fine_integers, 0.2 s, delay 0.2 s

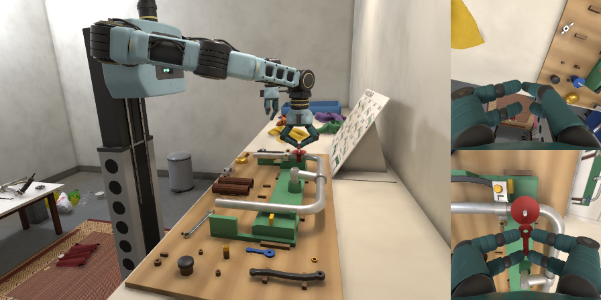R 546 31 108, 0 0 -100, 100 2 0, 11, tips 19 -14 108, 19 14 109, -19 10 109, -19 -10 109. L 406 361 162, 0 0 -100, 25 -97 0, 0, tips 1 0 132, 19 -13 105, -19 -13 105, -19 13 105. Base. Camera 596 -900 364, -30 92 -26, 95 30 -6
54611,3139,10811,-22002,-22395,31,1122,1858,-1375,10826,1857,1367,10856,-1857,957,10901,-1857,-956,10901,40611,36128,16203,31163,3903,-54,0,122,-38,13241,1857,-1293,10526,-1857,-1267,10534,-1857,1272,10534,0,0,0

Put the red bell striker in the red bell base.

54542,3935,10623,-22104,-22296,56,0,1858,-922,10536,1857,664,10357,-1857,348,10402,-1857,-207,10355,40612,36114,16208,31172,3905,-50,0,126,8,13226,1857,-1289,10514,-1857,-1275,10525,-1857,1280,10525,7,-7,0
